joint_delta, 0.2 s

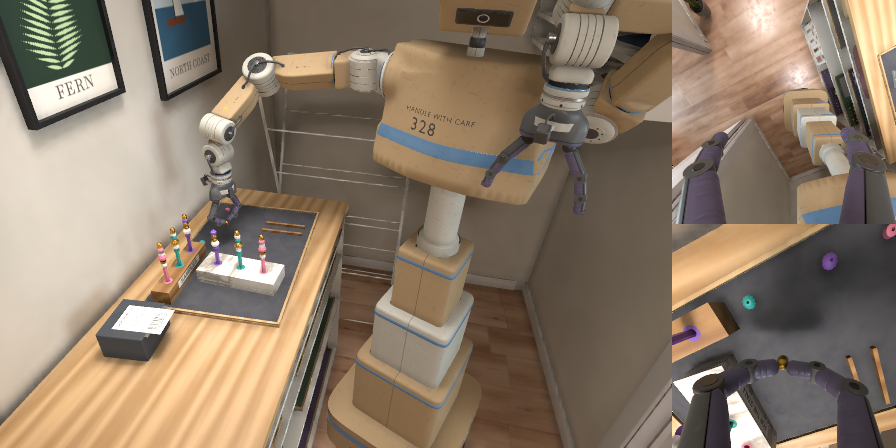R joints 82 68 -121 73 -51 8 -81, 313 -576 91, 0 0 -100, -100 2 0, 7, tips 0 -13 130, 0 10 131. L joints 145 28 -113 106 -84 47 -109, 334 237 485, 0 0 -100, 0 -100 0, 126, tips 0 75 146, 0 -74 147. Torso joints 695. Base. Camera 1030 307 806, -70 -46 -54, -57 82 4

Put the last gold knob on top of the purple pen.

R561463477506460511305493t500502498i500496498 B500500500
